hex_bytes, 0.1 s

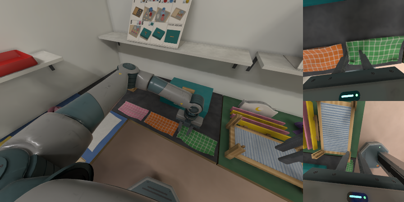R 473 393 121, -3 100 1, -50 -1 -86, 36. L 203 595 319, 2 100 1, 87 -1 -49, 44. Base. Head 18 45. Camera 1373, 0 71 71, 100 0 0

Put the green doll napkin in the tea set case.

800800800800800800B8780280280F800800800A7C800800800800800
